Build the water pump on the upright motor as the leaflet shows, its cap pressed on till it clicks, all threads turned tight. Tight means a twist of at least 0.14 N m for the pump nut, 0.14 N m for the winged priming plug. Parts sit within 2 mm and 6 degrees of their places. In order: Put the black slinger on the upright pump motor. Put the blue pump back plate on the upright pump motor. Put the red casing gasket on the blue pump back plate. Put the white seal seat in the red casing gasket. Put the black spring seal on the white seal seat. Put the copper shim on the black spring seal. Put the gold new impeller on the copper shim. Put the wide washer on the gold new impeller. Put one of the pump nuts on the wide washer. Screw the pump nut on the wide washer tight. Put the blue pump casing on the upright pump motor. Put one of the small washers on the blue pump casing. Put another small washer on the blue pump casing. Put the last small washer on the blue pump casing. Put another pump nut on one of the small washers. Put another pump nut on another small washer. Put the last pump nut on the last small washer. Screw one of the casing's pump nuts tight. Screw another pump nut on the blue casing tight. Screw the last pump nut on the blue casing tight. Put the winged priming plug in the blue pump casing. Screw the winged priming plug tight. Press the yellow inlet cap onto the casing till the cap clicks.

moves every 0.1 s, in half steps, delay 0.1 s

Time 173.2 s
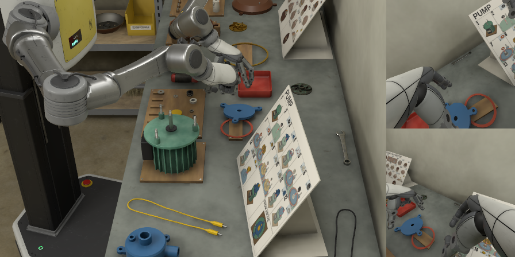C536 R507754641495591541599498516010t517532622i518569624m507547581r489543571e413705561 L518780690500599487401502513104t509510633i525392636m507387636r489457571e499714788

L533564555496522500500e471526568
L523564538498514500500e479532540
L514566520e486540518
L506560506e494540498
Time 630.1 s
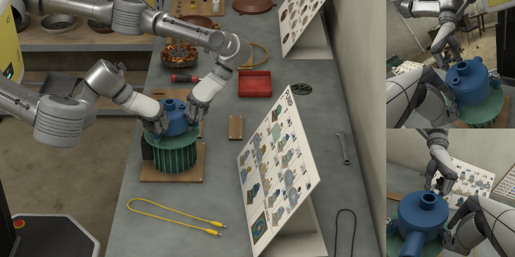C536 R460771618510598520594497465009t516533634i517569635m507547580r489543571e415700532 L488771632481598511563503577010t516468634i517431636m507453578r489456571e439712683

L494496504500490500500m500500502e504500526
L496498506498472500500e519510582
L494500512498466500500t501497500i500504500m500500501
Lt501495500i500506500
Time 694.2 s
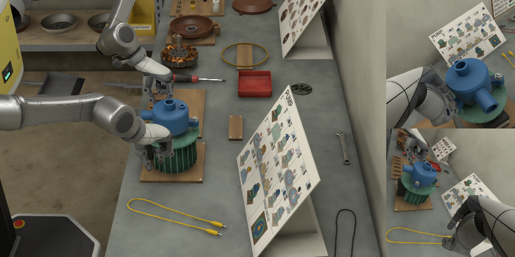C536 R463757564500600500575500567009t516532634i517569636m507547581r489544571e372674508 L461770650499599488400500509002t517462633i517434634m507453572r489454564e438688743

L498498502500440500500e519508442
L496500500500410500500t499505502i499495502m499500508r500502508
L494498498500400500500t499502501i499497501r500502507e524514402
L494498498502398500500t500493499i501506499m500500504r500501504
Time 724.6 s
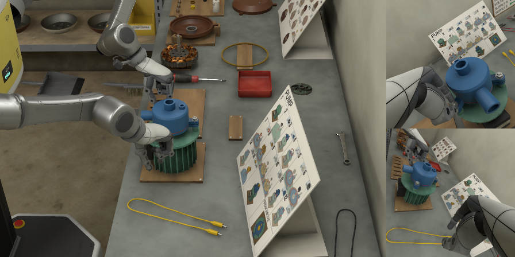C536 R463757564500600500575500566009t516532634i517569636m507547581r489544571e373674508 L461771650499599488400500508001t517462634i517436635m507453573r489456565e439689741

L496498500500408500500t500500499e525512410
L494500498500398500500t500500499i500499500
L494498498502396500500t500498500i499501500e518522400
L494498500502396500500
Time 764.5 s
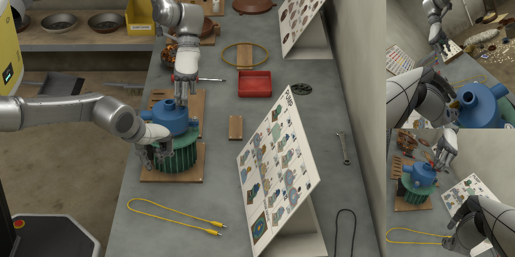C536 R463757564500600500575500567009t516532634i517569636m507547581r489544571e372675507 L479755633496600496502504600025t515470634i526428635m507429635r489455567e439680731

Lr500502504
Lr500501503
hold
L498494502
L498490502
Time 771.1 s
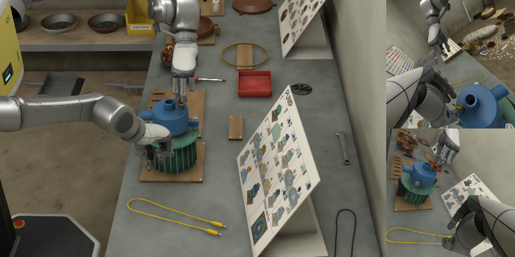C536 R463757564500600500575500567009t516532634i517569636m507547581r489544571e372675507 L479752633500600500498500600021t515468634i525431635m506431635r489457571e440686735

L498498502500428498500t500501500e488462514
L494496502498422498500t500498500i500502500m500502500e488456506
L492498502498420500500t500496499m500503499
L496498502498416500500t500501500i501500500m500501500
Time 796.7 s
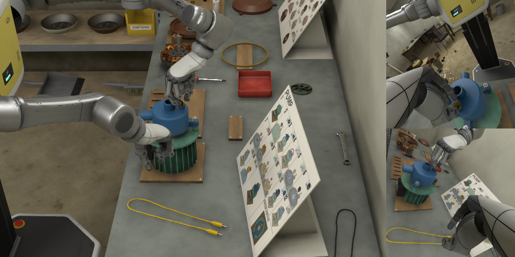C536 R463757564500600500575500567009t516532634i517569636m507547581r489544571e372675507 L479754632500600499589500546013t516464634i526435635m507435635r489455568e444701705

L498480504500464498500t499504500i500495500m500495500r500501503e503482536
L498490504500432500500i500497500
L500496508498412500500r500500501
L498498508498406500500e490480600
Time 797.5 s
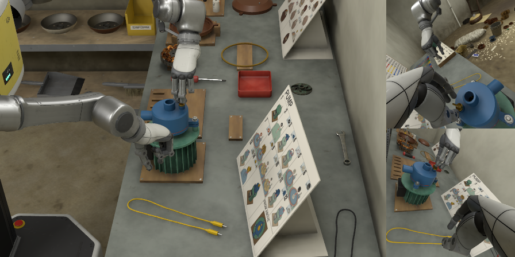C536 R463757564500600500575500566009t516532634i517569636m507547581r489544571e372675507 L479752633500600500504500600022t515468634i526430635m507430635r489456571e440689734

hold
hold
hold
hold
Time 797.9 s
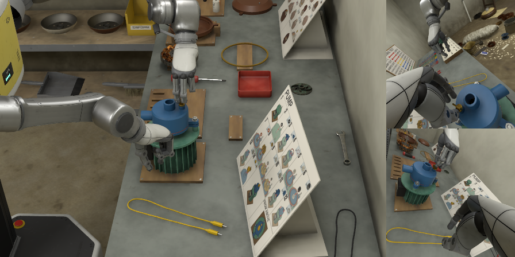C536 R463757564500600500575500567009t516532634i517569636m507547581r489544571e372675507 L479752633500600500502500600022t515468634i526430635m507430635r489456571e440689735

L498498502500468498500t500498500i500502500m500502500
L498498504502436498500i500501500m500501500e486440508
L494498504500424500500t501492498i499504499m500503499r500500499e488450506
L494498502498422500500t500498500i500502500m500502500r500500501e496498512
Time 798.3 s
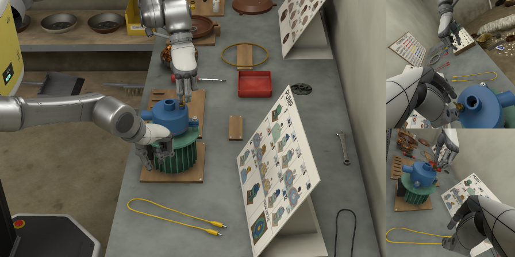C536 R463757564500600500575500567009t516532634i517569636m507547581r489544571e372675507 L479752633500600501461499592015t516464633i525433635m507432635r489456571e438680737

L496498502498420498500t500497499m500502499r500500499
L498500504498414498500t499505502i500498501m500499501r500500501
L496500502498408498500t499502500i499500500m500499500
L496500500498404498500t500495499i499504499m500503500r500500499
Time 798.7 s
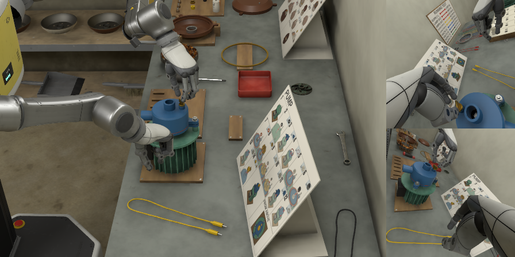C536 R463757564500600500575500567009t516532634i517569636m507547581r489544571e372675507 L479752634500600499414500550017t516466634i525433635m507433635r489456572e439685735

L496496500500404498500t500499500i500501500m500501500r500501500
L496496500502406498500t500495499i500502499m500502499r500500499e515496416
L496498502502406500500t499503501i501498501m500499501
L496500502502406500500r500500501e506484400
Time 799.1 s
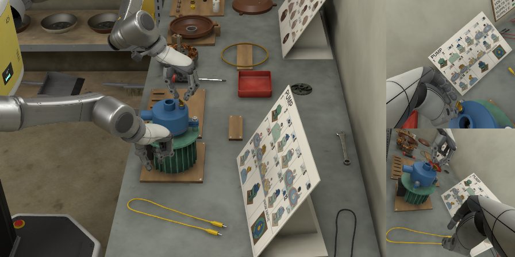C536 R463757564500600500575500567009t516532634i517569636m507547581r489544571e372675507 L478752634500600499400500493011t517462633i525435635m507435634r489457571e442685721

L496500502502416498500m500499501r500500501
L496504500502450498500e499492442
L496510502
L498510504
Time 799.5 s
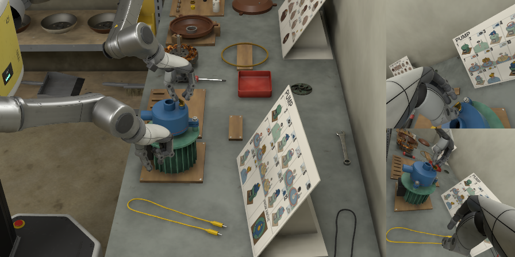C536 R463757564500600500575500567009t516532634i517569636m507547581r489544571e372675507 L478753633501600499411500455015t516465634i526433636m507434635r489457572e442683710

L498506504t500498500i500504500m500503500
L498504502t501495500i500507500m500505500
Li500507499m500505499
Lt501496500i500507499m500506499
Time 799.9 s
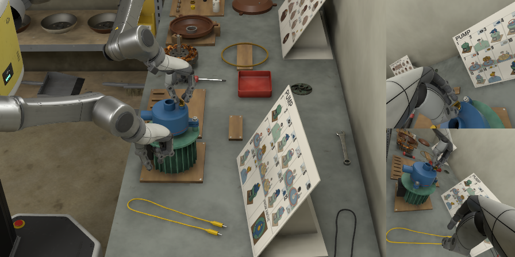C536 R463757564500600500575500567009t516532634i517569636m507547581r489544571e372675507 L478755633501600499411500455006t517461634i526439636m507438635r489457572e442684709

L496498502t501496500i500503500m500505500
Lt501496500i499501499
Lt501496500i499501499m500504500
Lt500496498i499506498m500502498r500500499
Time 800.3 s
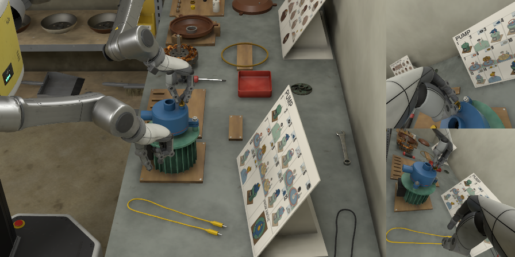C536 R463757564500600500575500567009t516532634i517569636m507547581r489544571e372675507 L478755633501600500411500455001t517458635i526439636m507442636r489457571e442684709

Lt501489495i498510497m499506496r500500497
Lt502482493i497513496m499509495
L498498502500512500500t501482493r500500497
L498498502500552500500t501483494r500500497
L498498502500588500500t501483493r500500497
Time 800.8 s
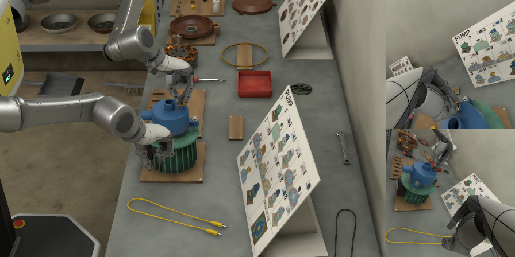C536 R463757564500600500575500567009t516532634i517569636m507547581r489544571e372675507 L478755633501600500407500462000t517457634i526441636m507443635r489457568e442684713

L498498504500606500500t501483493r500500497e492502594
L498498502500608500500t501483493r500499497
L498498502500608500500t501483493r500499497
L498498502498606500500t501483493r500499497e485498566
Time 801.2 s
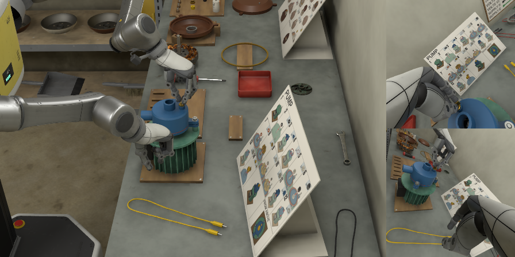C536 R463757564500600500575500567009t516532634i517569636m507547581r489544571e372675507 L479755633500600501410500545000t517457634i526441636m507443635r489456563e440684731

L498498502498598500500t501483493
L498500502498592502500t500483493r500499498e488458510
L498498502498584502500t500484493
L500498502498574500500t500484493r500498499e504496484
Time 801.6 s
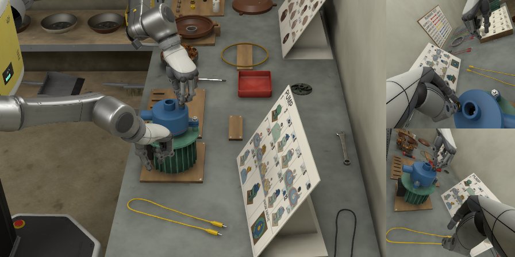C536 R463757564500600500575500566009t516532634i517569636m507547581r489544571e372675507 L479755633500600501452499588000t517457633i526441636m507443635r489455561e438677735

L500498500498572498500t500484493e516564496
L500498502500582500500t500483494e524608488
L498498502500596502500t500482493i498510496
L498498502500604502500t500482494
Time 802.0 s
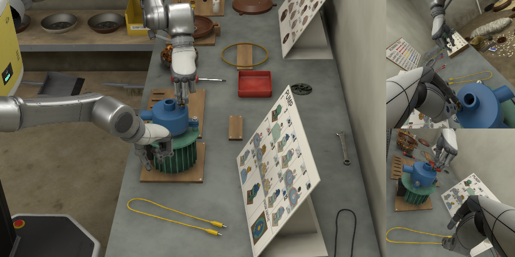C536 R463757564500600500575500566009t516532634i517569636m507547581r489544571e372675507 L479755633501600500508500600000t517457633i526441636m507443635r489453560e441693732

L498498500502608502500t500483494
L496498500502608500500t500483494e516530374
L496498500502608500500t500485494i497510496m499507496
L496498502502578502500t500493497i499504498m500503498
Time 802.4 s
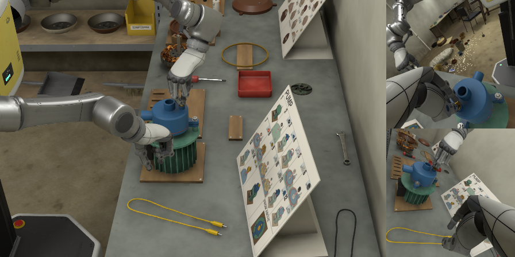C536 R463757564500600500575500567009t516532634i517569636m507547581r489544571e372675507 L479755633501600499575500566000t517457634i526441636m507443635r489453560e444701710

L496498502502534502500t500500499i501500500m501500500
L498498502502508500500t500500499i500499500m500499500
Lt500501500i500499500m500499500
Li499499500m500499500
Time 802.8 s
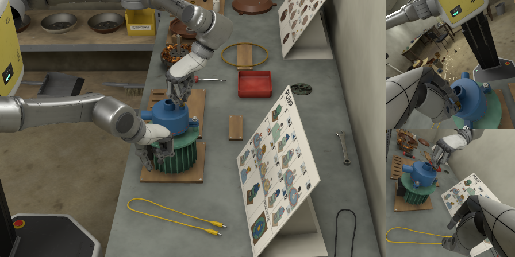C536 R463757564500600500575500567009t516532634i517569636m507547581r489544571e372675507 L479755632500600499590500544002t517459633i526439636m507442635r489453560e444701704

Lt500501500i500498500m500498500
Lt499505500i500494500m500494500r500501502
Lt499506500i500495499m500494500r500502505
Lr500503507
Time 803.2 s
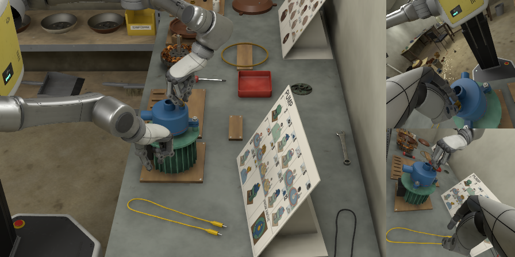C536 R463757564500600500575500567009t516532634i517569636m507547581r489544571e372675507 L479755632500600499590500545008t517462634i526437636m507438635r489454562e444701704

Lt500501501r500502507
L496490504500496500500t500500501i500497501m500498501r500501505
L496480504500488500500t500501501i500496501m500497501r500500503
L498480502500462500500t499503500i500495500m500495500r500500502e501484536
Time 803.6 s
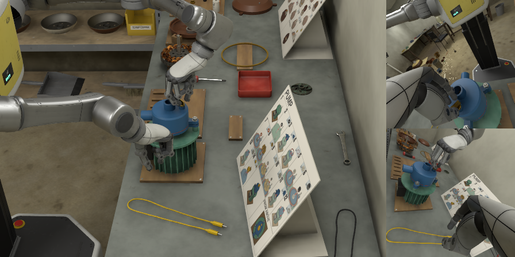C536 R463757564500600500575500567009t516532634i517569636m507547581r489544571e372675507 L479753633500600500588500548016t516465635i526433636m507434636r489456570e444700705

L498490502500432500500i500497500
L500496506500412500500i500499500
L498498508498406500500
L498498506496406500500e485466590
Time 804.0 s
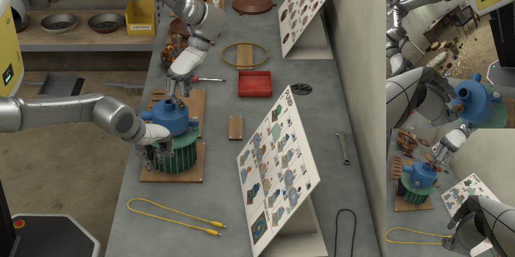C536 R463757564500600500575500567009t516532634i517569636m507547581r489544571e372675507 L479752633500600501555499583021t515468634i526430636m507430635r489456571e443697724

L496498504496406498500
L496496502496432498500
L494498502496470500500
L498500502
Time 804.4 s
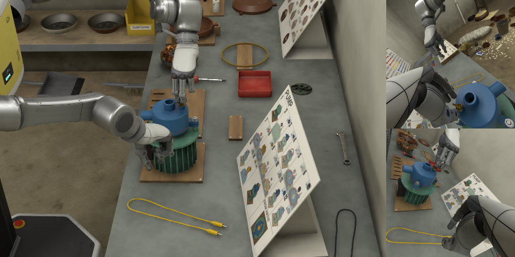C536 R463757564500600500575500566009t516532634i517569636m507547581r489544571e372675507 L479751633500600500503500600021t515468634i526430636m507430635r489456571e440688734

hold
hold
hold
L496498504500466498500t500497500i500503500m500502500
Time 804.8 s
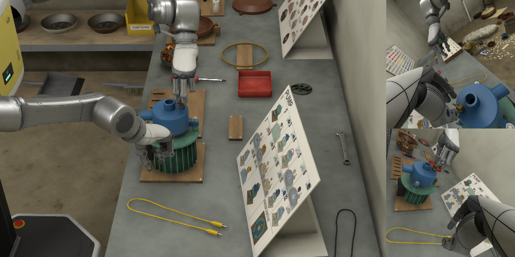C536 R463757564500600500575500567009t516532634i517569636m507547581r489544571e372675507 L479752633500600500502500600021t515468634i526430636m507430635r489456571e440688735

L498500504502432500500i500502500m500501500
L494498504500422500500t500499500e488456510
L494498502498422500500t500499500i500502500m500502500e496502514
L494498502498420498500t501494498i499504499m500503499
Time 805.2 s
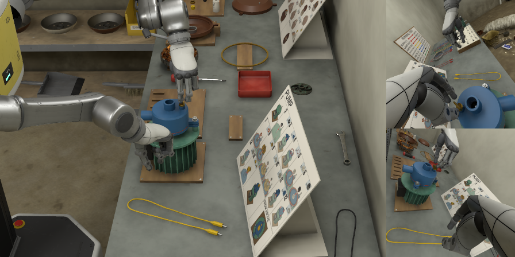C536 R463757564500600500575500567009t516532634i517569636m507547581r489544571e372675507 L479752634500600501459499591018t516466634i526432636m507431635r489456571e438681737

L498498504498412498500t500499500i500501500m499500500
L498498502498408498500m500501500
L496498500500406498500
L494498500500406498500
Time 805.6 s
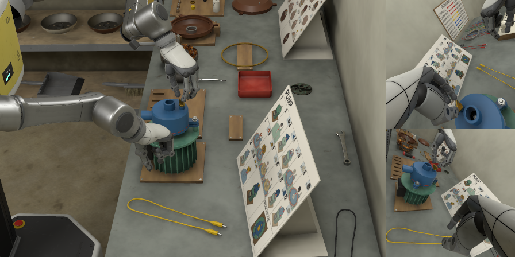C536 R463757564500600500575500567009t516532634i517569636m507547581r489544571e372675507 L479752634499600499413500549015t516464634i526434636m507433635r489456571e440686733

L494498500502404498500e515496416
L496498500502404498500
L496496500502406498500e506484398
L496500500502420498500
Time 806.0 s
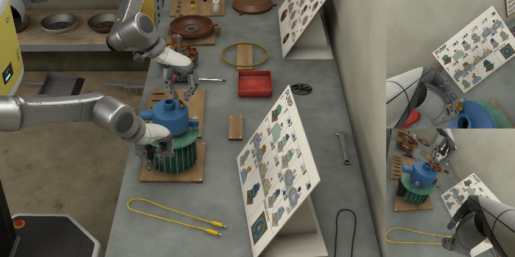C536 R463757564500600500575500567009t516532634i517569636m507547581r489544571e372675507 L478752634500600499402500482015t516465634i526434636m507434635r489456571e442684716

L496506502502454500500e499494448
L496512504
L498508504502498500500
L498506502t501497500i500503500m500502501
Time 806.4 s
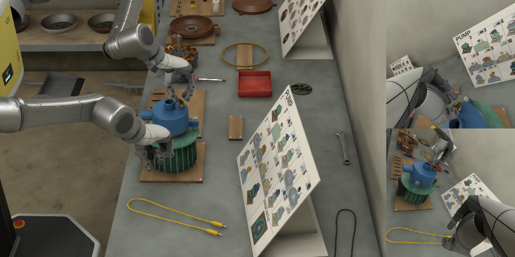C536 R463757564500600500575500567009t516532634i517569636m507547581r489544571e372675507 L478754634500600499411500455015t516465634i526434636m507434635r489456571e442684710

L498504502t501495500i500506500m500504501
Lm500505500
Lt501494500i500506500m500506500
Lt501495500i500501500m500506500
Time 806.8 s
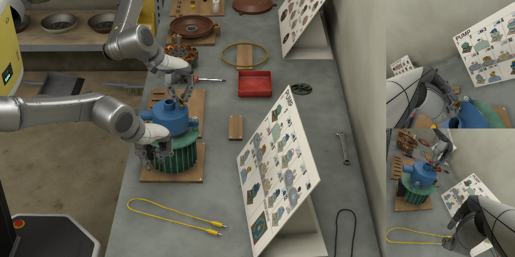C536 R463757564500600500575500566009t516532634i517569636m507547581r489544571e372675507 L478755634500600500411500455006t517461635i526439636m507438636r489456571e442684709

Lt501495500m500506500
L496498502500516498500t500495498i499505498m500502498
L498498502500556500500t501488495i498510497m499505496r500500497
L500498504500592500500t502482492i497514495m499508494
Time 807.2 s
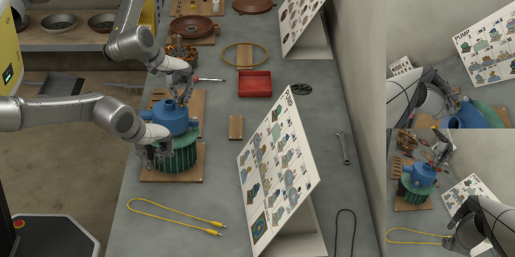C536 R463757564500600500575500567009t516532634i517569636m507547581r489544571e372675507 L478755633501600500407501464001t517458635i526439636m507442636r489456571e442684714

L500498504500606500500t502482492r500500497e492502596
L498498504500608500500t502482493m499508496r500500497
L498496502498608500500t501482493r500500497
L498496502498606500500t501482493r500500497e485496562
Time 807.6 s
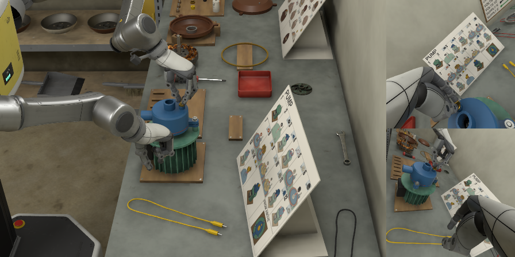C536 R463757564500600500575500567009t516532634i517569636m507547581r489544571e372675507 L479755633500600501411500547000t517457634i526441636m506442635r489456566e440685732

L498498502498598500500t501482493r500499497
L496498502498590502500t501482493r500499497e488458508
L498496502498580502500t501482493r500499497
L500496502498574500500t501483493e504500486
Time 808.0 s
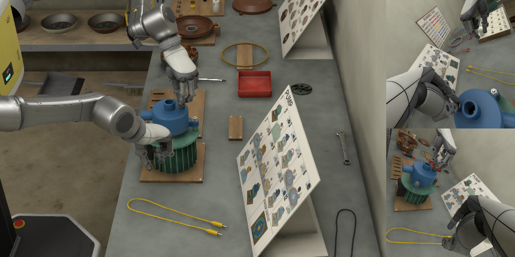C536 R463757564500600500575500566009t516532634i517569636m507547581r489544571e372675507 L479755633500600501453499588000t517456634i526441636m506442635r489455563e438678735

L498496500498572500500t501483493r500499498e516566496
L498496500500584500500t501482493e524606484
L498496502500598502500t501482493r500498499
L496496500500606502500t500482493
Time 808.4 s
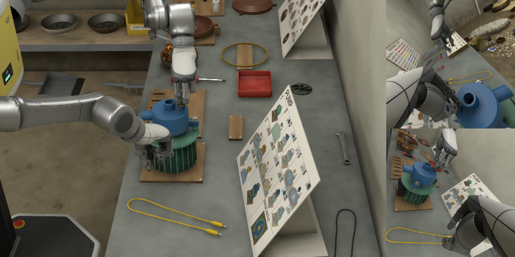C536 R463757564500600500575500566009t516532634i517569636m507547581r489544571e372675507 L479755633501600500509500600000t517457634i526441636m506443635r489454560e441694732

L496496500502608502500t500482493
L496496500502610500500t500482493e514528370
L496496500502606500500t500485494i498510496m500506497
L496496500502572502500t500494498i499504499m500503499
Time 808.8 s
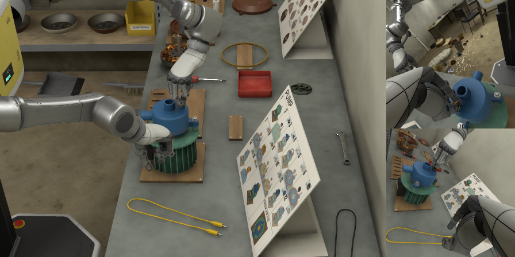C536 R463757564500600500575500567009t516532634i517569636m507547581r489544571e372675507 L479755633501600499582500557000t517457634i526441636m506443635r489453560e444701710

L496496502502532502500t500501500i500499500m499500500
Lm500499500
Li500499500m500499500
Lt500500499i500499500m500499500
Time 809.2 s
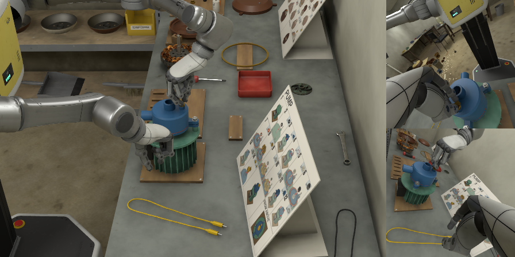C536 R463757564500600500575500567009t516532634i517569636m507547581r489544571e372675507 L479755633500600499590500544002t517459634i526439636m506441635r489453560e444701704

Lt500502500i500498500m500497500
Lt499505500i500495500m500495500r500501502
Lt499505500i500496499m500495500r500503506
Lr500503507
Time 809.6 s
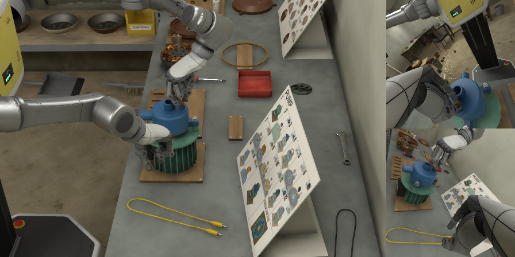C536 R463757564500600500575500567009t516532634i517569636m507547581r489544571e372675507 L479755632500600500590500544010t516463634i526436635m506437635r489454563e444701704

Lt500501500i500498500r500502507
L496490502500494500500t500501500i500497500m501498500r500501505
L496480502500486500500t500501500i499496500m501497500
L498482504500460498500t499504500i500495500m500495500r500500502e503486542
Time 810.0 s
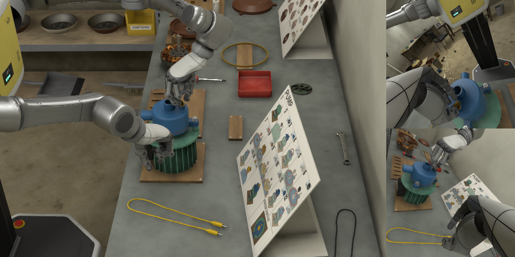C536 R463757564500600500575500567009t516532634i517569636m507547581r489544571e372675507 L478753632500600500587500549015t516465634i526433635m507434635r489457570e444700705

L498490504500430498500m500496500e499488580
L498496506498410500500e496488600
L498498506498406500500
L498498506498406500500e483468588
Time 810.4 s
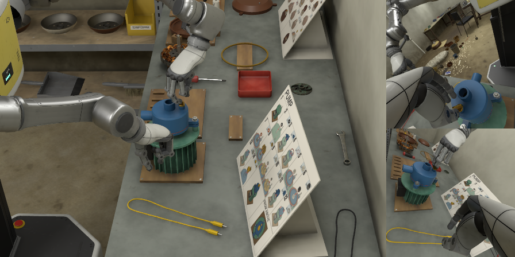C536 R463757564500600500575500567009t516532634i517569636m507547581r489544571e372675507 L479752633501600501554499584022t516468634i526430635m507430635r489457571e443696724

L498498504496408500500i500501500
L496498502496436500500
L496498502496474498500e494482516
L498500502498494498500
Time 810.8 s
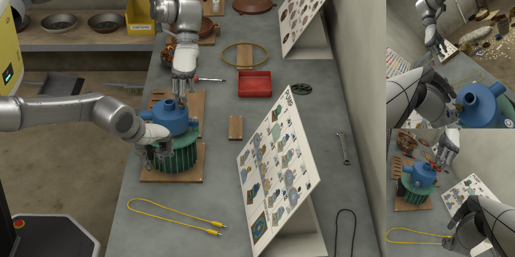C536 R463757564500600500575500566009t516532634i517569636m507547581r489544571e372675507 L479752633500600501503499600022t515468634i526431635m507430635r489457571e440689734

hold
hold
hold
hold
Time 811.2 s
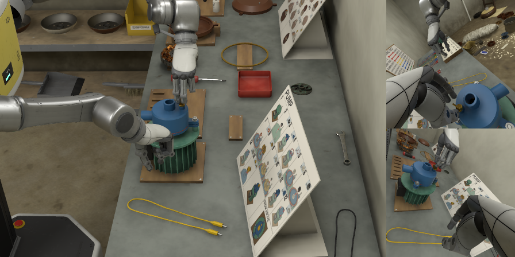C536 R463757564500600500575500567009t516532634i517569636m507547581r489544571e372675507 L479752633500600500502500600022t515468634i526431635m507430635r489457571e440688735

L498498504500466500500t500498500i500502500m500502500
L498500504500434500500t500499500i499500500m500501500
L494498504498422500500t500501500i500499500m500500501e488460512
L492498502498422500500t500498500i500502500m500502500e496504514
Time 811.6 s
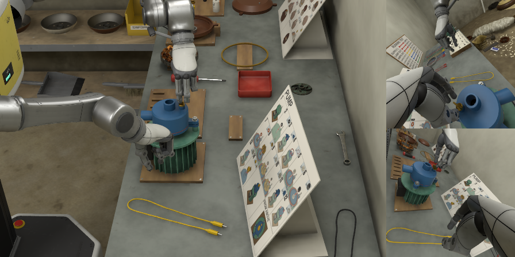C536 R463757564500600500575500567009t516532634i517569636m507547581r489544571e372675507 L479752634500600501472499596020t516467634i525431635m507431635r489457571e438681737

L494498502498418500500t500495499m500503499e504528506
L498498502498412498500t501488497i499506499m500506498r500500497
L498498500498408498500t500500501i500501500m500501500r500500501
L496498500500406498500t499501500i500501500m500501500r500500501
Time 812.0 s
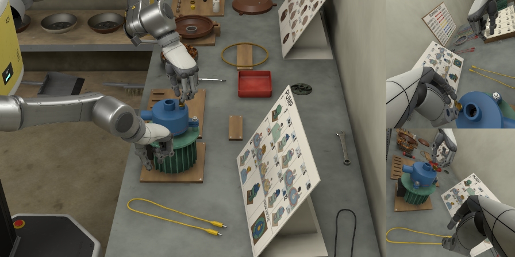C536 R463757564500600500575500567009t516532634i517569636m507547581r489544571e372675507 L479752634499600499417500556008t517460633i525435635m507436634r489457570e439686735

L496498500500404498500t500495499i500503499m500503499r500500499e515498432
L496498500502404498500t500502501i500499501m500499501r500500501
L496498500502406500500i500498501r500500501
L494498502502406500500e506486404
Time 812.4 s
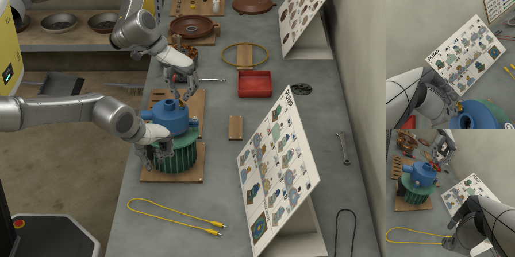C536 R463757564500600500575500567009t516532634i517569636m507547581r489544571e372675507 L478752634499600499400499499010t517461633i525435635m507436635r489457571e442686721

L496500502502420498500
L496504500504454498500
L496510502
L498510504
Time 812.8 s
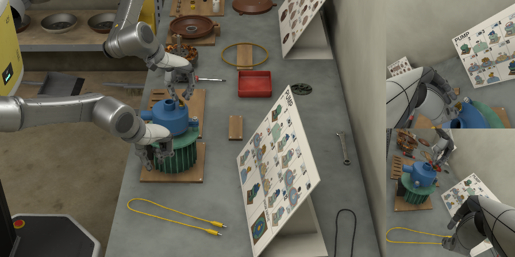C536 R463757564500600500575500567009t516532634i517569636m507547581r489544571e372675507 L478754633500600499411500455015t516465635i525434636m507434636r489457572e443685710

L498508504t501496500i500504500m500503500
Lt501494500i500506500m500506500
Li500506500
Lt501495500i500506500m500506500
